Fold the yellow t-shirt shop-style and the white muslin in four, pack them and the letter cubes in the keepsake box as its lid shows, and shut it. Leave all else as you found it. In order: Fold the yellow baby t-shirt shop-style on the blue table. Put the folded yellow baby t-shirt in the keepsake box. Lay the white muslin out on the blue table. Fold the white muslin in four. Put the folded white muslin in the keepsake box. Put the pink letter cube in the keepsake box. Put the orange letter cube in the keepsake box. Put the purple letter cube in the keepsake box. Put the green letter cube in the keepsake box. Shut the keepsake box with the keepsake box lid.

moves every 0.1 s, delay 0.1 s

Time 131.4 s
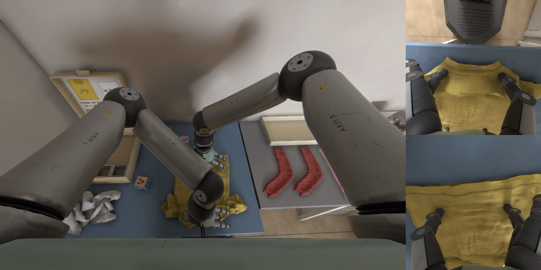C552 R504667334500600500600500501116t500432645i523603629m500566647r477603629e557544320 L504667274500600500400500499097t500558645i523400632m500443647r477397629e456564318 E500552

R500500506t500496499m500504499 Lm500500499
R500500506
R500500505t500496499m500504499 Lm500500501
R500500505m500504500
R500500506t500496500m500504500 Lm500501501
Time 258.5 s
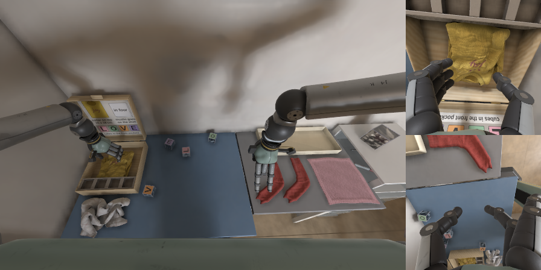C552 R557638319500600500501500400042t500469645i523599632m500529646r477601631e619531298 L384671348500600501400500495075t500547645i523455647m500455647r477455647e376562283 E500552

L501495509t500498500i500503500m500503500r500503500
L501496510t500497500i500505500m500505500r500505500
L500496511t500494500m500505500r500505500
L501496512t500496500i500505500m500505500r500505500
L501497509t500495500i500505500m500505500r500505500
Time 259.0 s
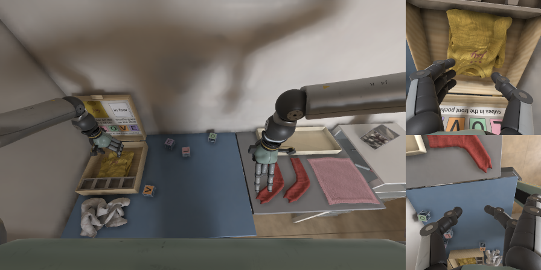C552 R557638318500600500501500400042t500469645i523599632m500529646r477601631e619531298 L384669354500600500400500495066t500543645i523459647m500459647r477460647e380562288 E500552

L501498504t500495500i500505500m500505500r500505500
Lt500495500
Lt500498500i500501500m500501500r500501500
Li500501500m500501500r500501500
L501500500t500501500i500498500m500498500r500498500
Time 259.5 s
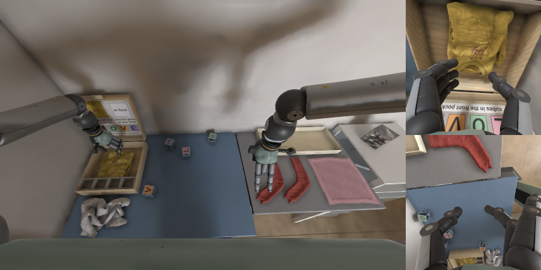C552 R557638318500600500501500400042t500469645i523599632m500529646r477601631e619531298 L384669355500600500400500495058t500539645i523464647m500464647r477464647e381563289 E500552

L501504503
L500508505501501501500t500502500i500497500m500497500r500497500
L500509506t500504500i500496500m500496500r500496500
L500509505501500500500t500503500i500498500m500498500r500498500
L501508504t500505500i500495500m500495500r500495500
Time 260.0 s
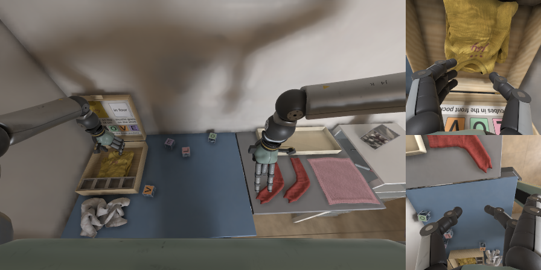C553 R557638318500600500501500400042t500469645i523599632m500529646r477601631e619531298 L384674358499600501400499495064t500541645i523460647m500460647r477460647e384565292 E500552

L501508503501500500500t500502500i500498500m500498500r500498500
L501509503501500500500t500505500i500495500m500495500r500495500
L501510502501500500500t500502500i500498500m500498500r500498500
L500509502502500500500t500505500i500495500m500495500r500495500
L500509501t500502500i500498500m500498500r500498500
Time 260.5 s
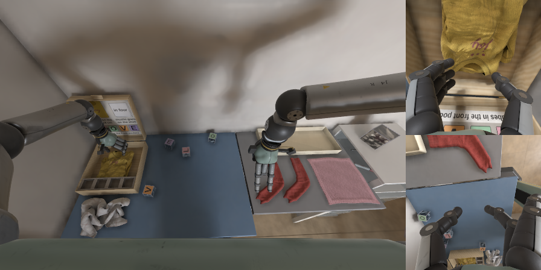C553 R557638318500600500501500400042t500469645i523599632m500529646r477601631e619531298 L383680360500600503400500495074t500546645i523455647m500455647r477455647e387569293 E500552

L501509501t500505500i500496500m500495500r500495500
L501509500t500502500i500498500m500498500r500498500
L501510500t500504500i500497500m500497500r500497500
L501510500
L501510500t500503500i500498500m500498500r500498500
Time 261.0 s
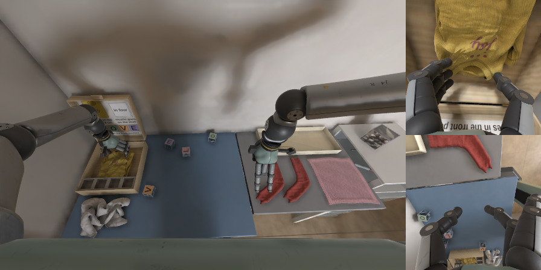C552 R557638318500600500501500400042t500469645i523599632m500529646r477601631e619531298 L384686362500600504400500496081t500550645i523452647m500451647r477452647e390573295 E500552

L500509498i500498500r500498500
hold
Lm500499500
hold
hold
L501499499
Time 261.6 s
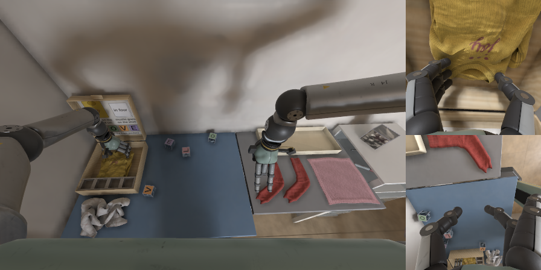C552 R557638318500600500501500400042t500469645i523599632m500529646r477601631e619531298 L384688361500600504400500496083t500551645i523450647m500450647r477450647e391575296 E500552

L501501499
L501503499
L500503499
L500502498
hold
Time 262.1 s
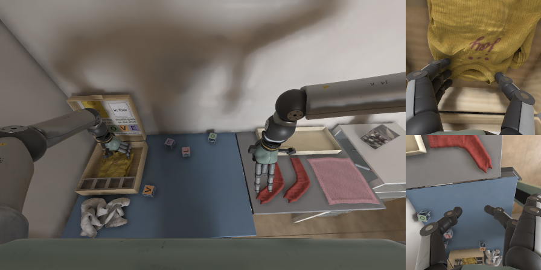C553 R557638318500600500501500400042t500469645i523599632m500529646r477601631e619531298 L384690362500600504400500496084t500551645i523450647m500450647r477450647e393576296 E500552

L501500498
hold
L501500499
hold
hold
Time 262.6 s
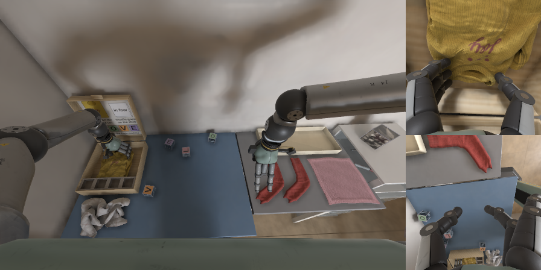C552 R557638318500600500501500400042t500469645i523599632m500529646r477601631e619531298 L384690362500600504400500496084t500551645i523450647m500450647r477450647e393576297 E500552

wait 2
L500499498t500501500m500499500
L499499499
L498500499i500499500r500499500
L497500499m500499500
L497500499t500501500i500499500r500498500
L498499499i500499500m500499500
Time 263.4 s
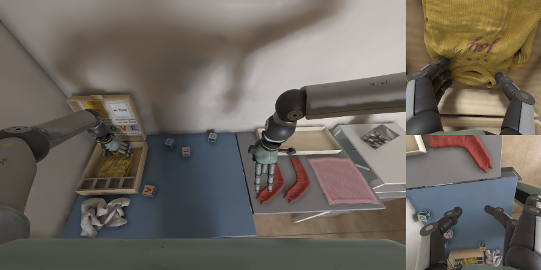C552 R557638318500600500501500400042t500469645i523599632m500529646r477601631e619531298 L382691362500600504400500496085t500552645i523449647m500449647r477449647e394577297 E500552

L498499499t500502500i500499500m500499500
L497500499i500499500
L497500499i500499500m500498500r500499500
L497499499
L498500499m500499500
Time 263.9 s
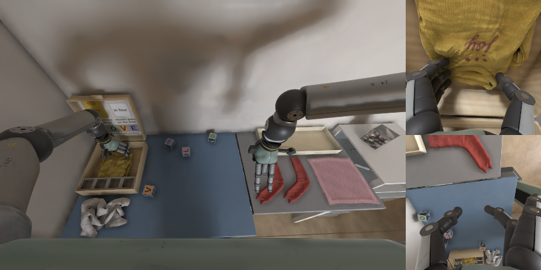C552 R557638318500600500501500400042t500469645i523599632m500529646r477601631e619531298 L380691362500600504400500496088t500553645i523448647m500448647r477448647e395578298 E500552

L500500499
hold
hold
hold
L501493499
L501486499
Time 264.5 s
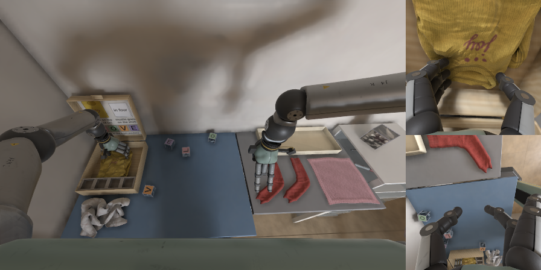C552 R557638318500600500501500400042t500469645i523599632m500529646r477601631e619531298 L380691362500600504400500496088t500553645i523447647m500448647r477448647e395577298 E500552

L500484498
L500484497i500501500
L501485497
L501485498499500500500t500499500m500501500r500501500
L501485497t500497500i500501500
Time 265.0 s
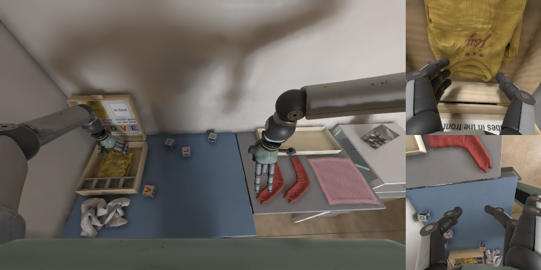C552 R557638318500600500501500400042t500469645i523599632m500529646r477601631e619531298 L380683362500600504400500496088t500553645i523448647m500448647r477448647e390572296 E500552

L502485496t500499500
L502486494499500500500t500499500i500501500
L501486493t500495500i500503500m500502500r500503500
L501486493t500501500i500501500m500499500r500500499
L502487491499500500500t500497500i500502500m500502500r500502500
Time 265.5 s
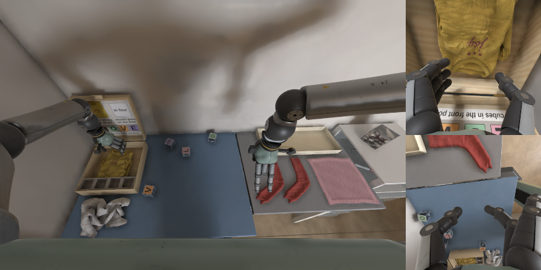C552 R557638318500600500501500400042t500469645i523599632m500529646r477601631e619531298 L380675360499600502400500496084t500550645i523450647m500449647r477450647e385567293 E500552

L503486490t500501500m500501500
L503486490t500499500r500502500
L503487489499500500500t500495500i500504500m500503500r500504500
L502487489t500499500i500501500r500501500
L503487488t500498500i500502500m500502500r500502500
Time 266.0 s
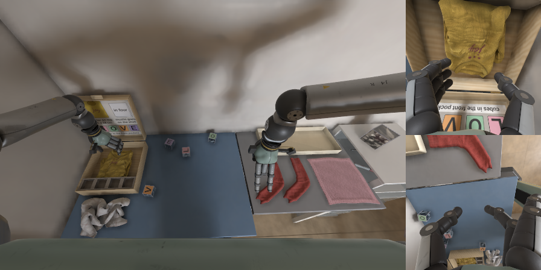C552 R557638318500600500501500400042t500469645i523599632m500529646r477601631e619531298 L382668355499600501400499496080t500548645i523452647m500451647r477453646e380563288 E500552

L503489488499500499500t500501500i500499500r500499500
L502493492
hold
hold
hold
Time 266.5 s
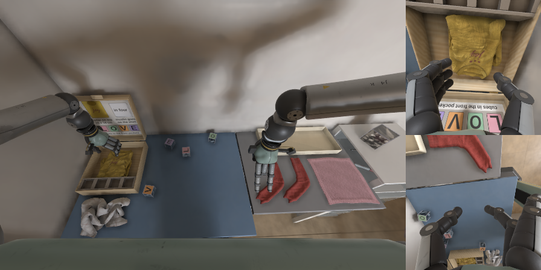C552 R557638319500600500501500400042t500469645i523599632m500529646r477601631e619531298 L382666352500600500400500496080t500549645i523452647m500452647r477452646e377561285 E500552

Lt500504500i500497500m500497500r500497500
Lt500514499i500483499m500485499r500483499
Lt500536492i500470495m500466494r500470495
Lt500546483i500456486m500462490r500456486
Lt500541481i500462484m500467487r500462484
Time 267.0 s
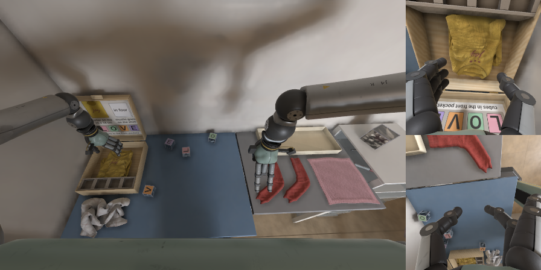C552 R557638318500600500501500400042t500469645i523599632m500529646r477601631e619531298 L382666352500600500400500496126t500577641i523423643m500423643r477424643e377561285 E500552

Lt500525484i500475486m500478488r500475486
Lt500512491i500488492m500486491
Lt500506495m500491493r500495496
hold
Lt500504496
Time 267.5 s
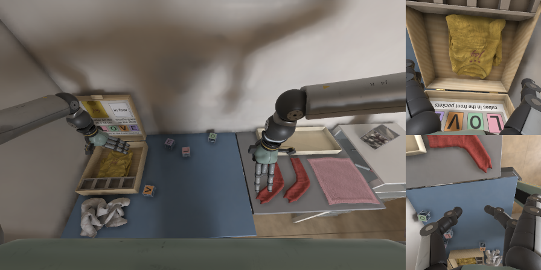C552 R557638318500600500501500400042t500469645i523599632m500529646r477601631e619531298 L382666352500600500400500496126t500600628i523397629m500400630r477400630e377561285 E500552

L500502498t500497502i500505502m500504502r500505503
L499507497t500492507i500509505m500508505r500510506
L498511496t500489509i500511506m500510506r500512507
L498513495t500489509i500511507m500511507r500512508
L499513496t500488509i500511508m500511508r500511508
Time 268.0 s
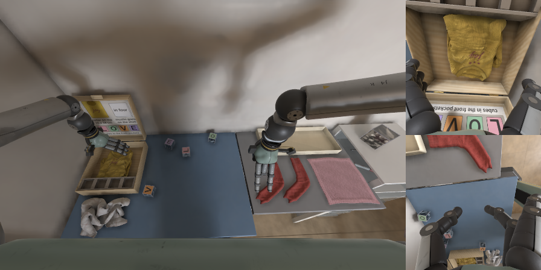C552 R557638318500600500501500400042t500469645i523599632m500529646r477601631e619531298 L381670351500600500400500496126t500595632i523407634m500408635r477409636e378563285 E500552

L499513496t500489508i500511508m500511508r500512508
L500513496500500501500t500489507i500512507m500511507r500512507
L500513497t500489507i500511506m500506503r500506503
L500513498t500496502i500506503m500507503r500505502
L500513498t500497502i500503502m500504502r500503502
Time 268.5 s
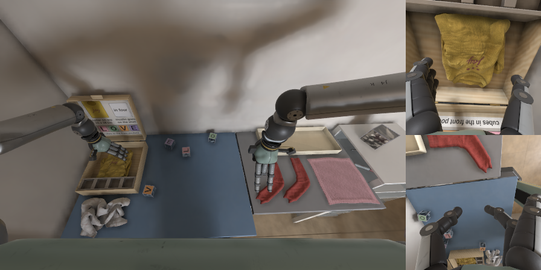C552 R557638318500600500501500400042t500469645i523599632m500529646r477601631e619531298 L381677349499600499400499496126t500580642i523423644m500422645r477423645e379567286 E500552

L500513498t500497502i500502502
L500513498
L500512498t500499500i500501500m500501501
L501513497t500495502i500503501m500503501r500503501e507506506
L501513499t500498501i500501500m500501500r500501500
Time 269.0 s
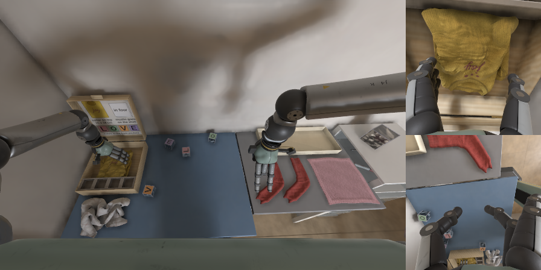C552 R557638318500600500501500400042t500469645i523599632m500529646r477601631e619531298 L380686349500600499400499496126t500577644i523426646m500426647r477426647e382571288 E500552

L500512500r500499500
L500509498r500499499
L501504498m500499500r500499500
hold
hold
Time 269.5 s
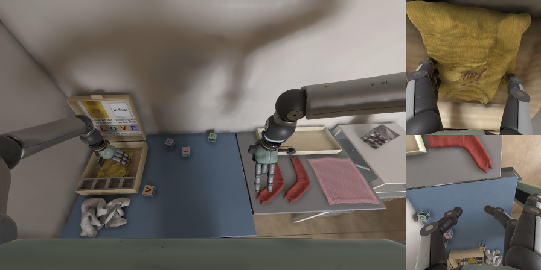C552 R557638318500600500501500400042t500469645i523599632m500529646r477601631e619531298 L380690349500600500400500495126t500576645i523426646m500426646r477426647e383574289 E500552

hold
L501496499
L501493499t500501500i500499500m500499500r500499500
L501492499
L501492499
L500493499
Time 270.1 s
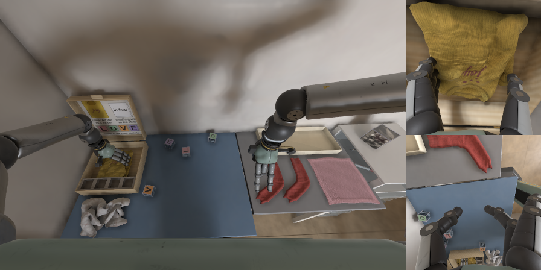C552 R557638318500600500501500400042t500469645i523599632m500529646r477601631e619531298 L380688349500600500400500496126t500577645i523425646m500425646r477425647e382572288 E500552

L500494499t500500499i500500499m500500499r500500499
L501495499501500500500
L501495499i500499499m500499499
L501496499t500501499r500499499
L501497499
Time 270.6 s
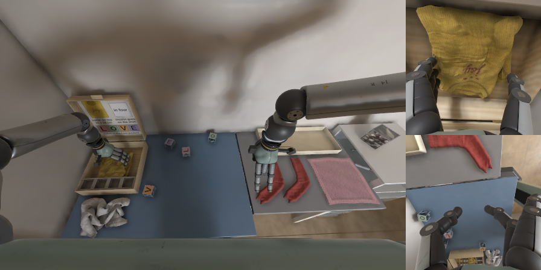C552 R557638318500600500501500400042t500469645i523599632m500529646r477601631e619531298 L380686349499600500400500496126t500577644i523425645m500425646r477425646e381571287 E500552

L501498499t500501500
L501498499t500501500i500499500m500499500r500499500
L501498499t500501500
Lr500499500
Lt500504498i500496498m500496498r500496498
L501500498t500501500i500499500m500500499r500500499
L501502498t500503498i500497498m500497498r500497498
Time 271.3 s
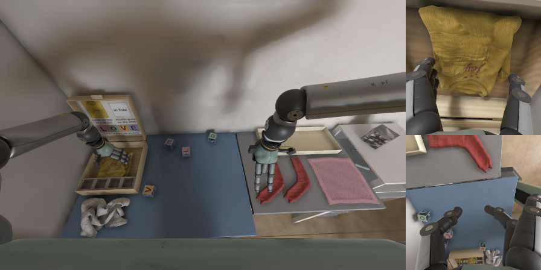C552 R557638318500600500501500400042t500469645i523599632m500529646r477601631e619531298 L380685349499600500400500496126t500580643i523421644m500422644r477422644e381570287 E500552

L501503499t500499500i500501500m500501500r500501500
L500503499t500503498i500497498m500497498r500497498
L500502499t500501500i500499500m500499500r500499500
L501502499t500504498i500496498m500496498r500496498
L501502499t500501499i500499499m500499499r500499499
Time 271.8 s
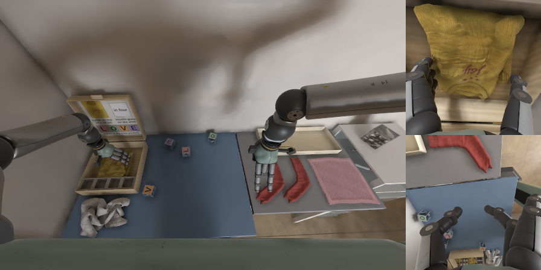C552 R557638318500600500501500400042t500469645i523599632m500529646r477601631e619531298 L380687349500600500400500496126t500582642i523419643m500420643r477420643e382572287 E500552

L501502499t500504497i500496497m500496497r500496497
L501502498t500499500i500501500m500501500r500501500
L500502498t500503498i500498498m500497498r500497498
L500502499i500499499m500498499r500498499
L501502499t500506497i500495497m500495497r500495497
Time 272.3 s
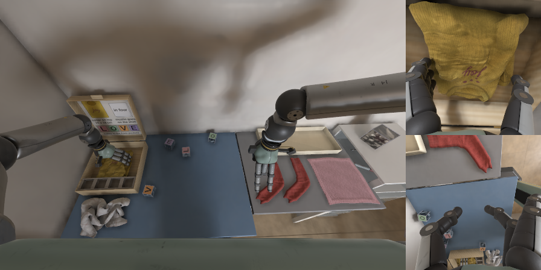C552 R557638318500600500501500400042t500469645i523599632m500529646r477601631e619531298 L380689349500600500400500496126t500584640i523418641m500417641r477417641e383573288 E500552

L501502499t500508494i500492495m500492495r500492495
Lt500510492i500489493m500489493r500489493
L501499499t500512490i500487492m500487492r500487492
Lt500512490i500488492m500488492r500488492
hold
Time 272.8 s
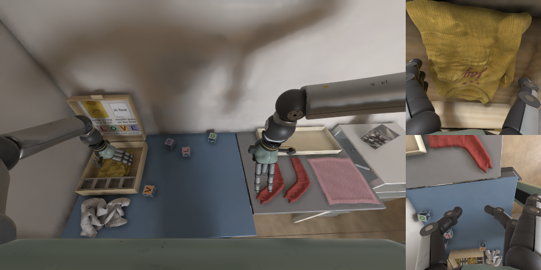C552 R557638318500600500501500400042t500469645i523599632m500529646r477601631e619531298 L380690349500600500400500496126t500597630i523403632m500403632r477403632e383573288 E500552

hold
L499501499t500498501i500502501m500502501r500502501
L497503499500500499500i500501500m500501500r500501500
L498504499t500494504i500502501m500502501r500502501
L499504499t500499501i500502501m500502501r500502501
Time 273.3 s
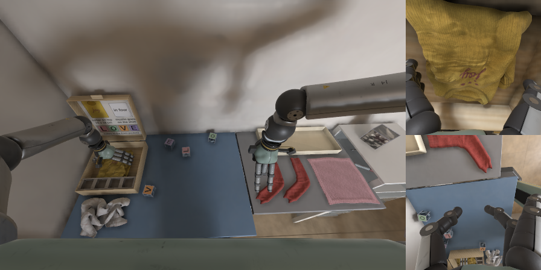C552 R557638318500600500501500400042t500469645i523599632m500529646r477601631e619531298 L379691349501600500400501496126t500598629i523403632m500402632r477402632e384574289 E500552

L500504498t500498502m500501501r500501501
L500504498t500501499
L501505499t500501500
L501505499t500501500
hold
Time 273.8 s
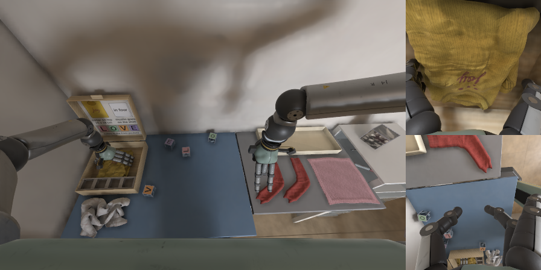C552 R557638318500600500501500400042t500469645i523599632m500529646r477601631e619531298 L379695349500600500400500496126t500598629i523404633m500403632r477403633e385577289 E500552

hold
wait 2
L501499499t500498501i500501500m500499499r500499499
L502498499t500497502i500501500
L503498499t500495504i500501501m500501500r500501500
L503497499t500498502i500502501
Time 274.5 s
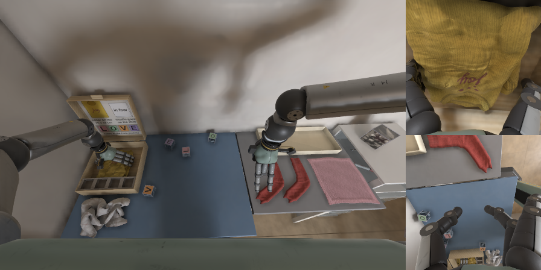C552 R557638318500600500501500400042t500469645i523599632m500529646r477601631e619531298 L380695349500600500400500496126t500595632i523406634m500404632r477404632e385577289 E500552

L503497498t500496503i500504502m500505502r500505502
L503497498m500505503r500505503
L503497499t500497502i500501500m500501500r500501500
L503497499t500494504i500502501m500501501r500501501
L503497499500499501500t500490506i500504502m500503502r500503502
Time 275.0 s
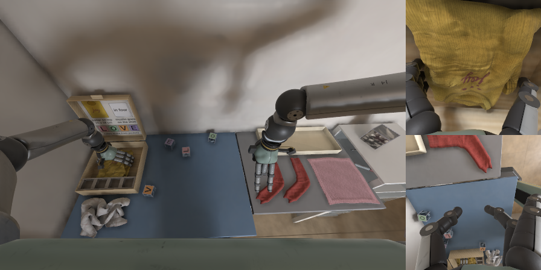C552 R557638318500600500501500400042t500469645i523599632m500529646r477601631e619531298 L381694349501600500400501496126t500591634i523410635m500408634r477408634e385576289 E500552

L503497499t500489506i500505503m500505503r500505503
L503497499t500502499i500499500m500501501r500501501
L503497498t500502500i500500502m500503503r500503503
L504498498t500501500i500501502m500503503r500503503
L503498499t500497502i500504503m500505504r500505504
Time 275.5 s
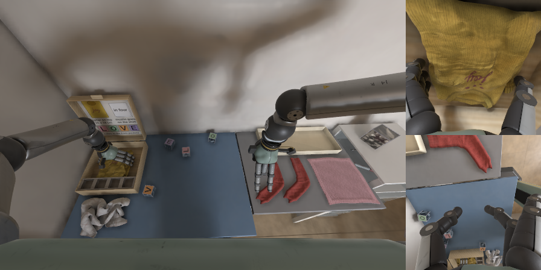C552 R557638318500600500501500400042t500469645i523599632m500529646r477601631e619531298 L382693349500600500400500495126t500587638i523412638m500412638r477412638e384575289 E500552

L503498499t500495503i500506504m500506504r500506504
L503497499i500506504m500506504r500506504
L503497499m500506503r500506503
Lt500497502i500504503m500504502
Lt500499501i500501501r500502501
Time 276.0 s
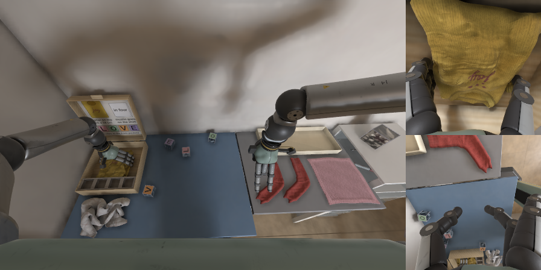C552 R557638318500600500501500400042t500469645i523599632m500529646r477601631e619531298 L384692349500600500400500495126t500583641i523419643m500420643r477420643e384575289 E500552

L501499498t500495503i500503502m500504502r500503502
Lt500489505i500506502m500507503r500506503
Li500507503m500507503r500507503
Lt500493503
L501499499t500496502i500504502m500503502r500504502
Lm500503502
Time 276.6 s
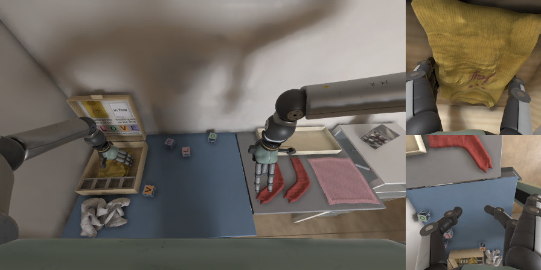C552 R557638318500600500501500400042t500469645i523599632m500529646r477601631e619531298 L384692349499600500400499495126t500574645i523426646m500427646r477427646e384575289 E500552

Lt500498501r500502501
Lt500499501i500501501
L500494499500501499500t500502499i500498499m500498499r500498499
L499488499t500501500i500499500m500499500r500499500
L499483499t500504498i500496498m500495498r500494498
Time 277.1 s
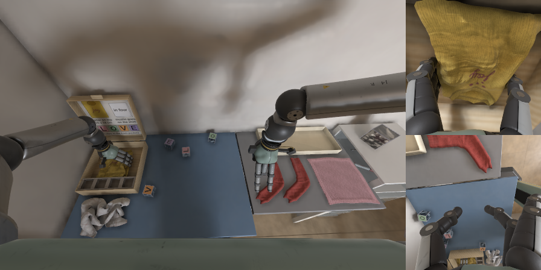C552 R557638318500600500501500400042t500469645i523599632m500529646r477601631e619531298 L383690349500600500400500496126t500575645i523426646m500428647r477428647e383574288 E500552

L500481498t500501500i500499500m500498500r500498500
L500480497t500504498i500497498m500496498r500496498
L501481497t500501500i500499500m500499500r500500499
L501481497t500504498i500497498m500497498r500497498
L501482496t500499500i500500501m500500499r500500501e496489499
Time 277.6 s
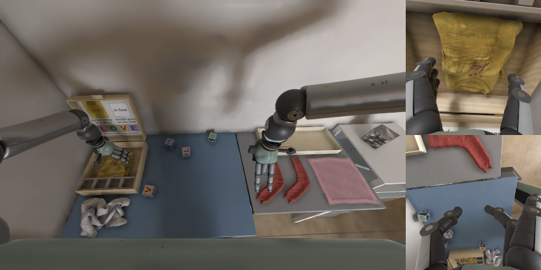C552 R557638318500600500501500400042t500469645i523599632m500529646r477601631e619531298 L383680348500600500400500496126t500578644i523423645m500424646r477424645e379568285 E500552

L500482496t500503498i500497498m500497498r500496498
L501483495t500499500i500501500m500499500r500501500
L502484493t500504498i500497498m500496498r500497498
L502484493t500501500i500499500m500501500r500499500
L502484492t500504498i500496498m500497498r500496498
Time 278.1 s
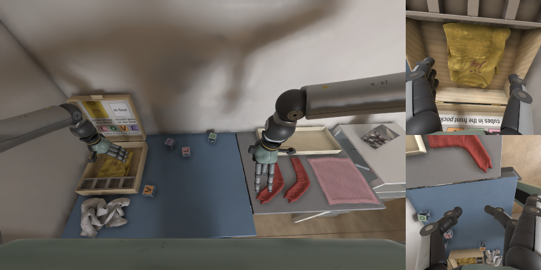C552 R557638318500600500501500400042t500469645i523599632m500529646r477601631e619531298 L384671345500600500400500495126t500581642i523421644m500422644r477421644e375563281 E500552

L502484490499500500500t500499500i500501500m500501500r500501500
L502484490t500503498i500498498m500497498r500498498
L503484489t500500499i500501500m500500501r500501500
L503485487t500504498i500496498m500496498r500496498
L503485486t500502499i500498499m500499499r500498499
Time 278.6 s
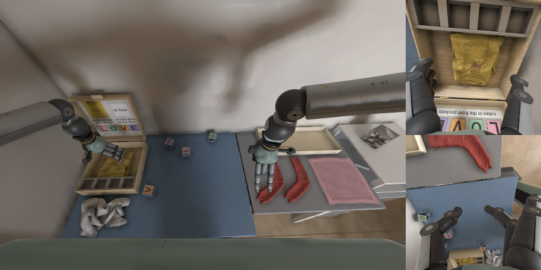C552 R557638319500600500501500400042t500469645i523599632m500529646r477601631e619531298 L384663340500600500400500496126t500583641i523419642m500419643r477419642e370559275 E500552

L503485486t500504498i500496498m500497498r500496498
L504486485t500499500i500499500m500500499r500499500
L504487485t500501499i500499499m500499499r500499499
L503487485
L502491489
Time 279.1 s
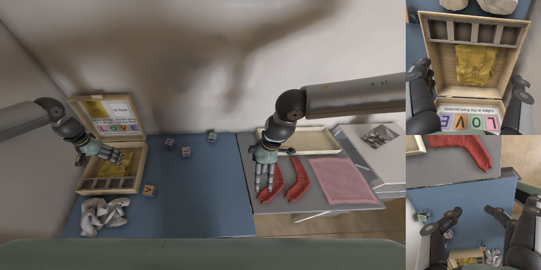C552 R557638319500600500501500400042t500469645i523599632m500529646r477601631e619531298 L386656332500600500400500496126t500584640i523417641m500418641r477417641e366556268 E500552

L502496495
hold
hold
hold
B493497500
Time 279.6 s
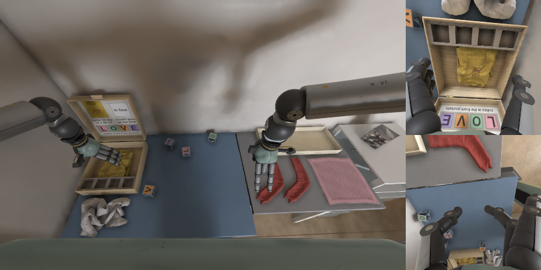C552 R557638319500600500501500400042t500469645i523599632m500529646r477601631e619531298 L386656332500600500400500496126t500584640i523417641m500418641r477417641e366556267 E500552

B480492500
B466487500
L503494492 B458483500
B454482500
B460484500
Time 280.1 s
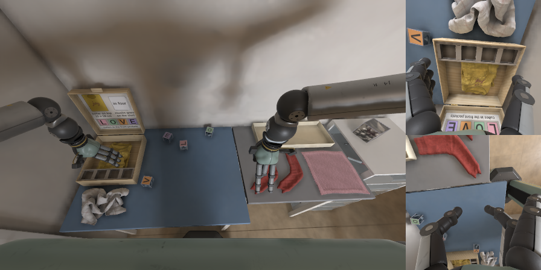C552 R558638318500600500501500400042t500469645i523599632m500529646r477601631e620531297 L386655331500600500400500496126t500584640i523417641m500418641r477417641e366556266 E500552

B473489499
B489495500
hold
L497504506
hold
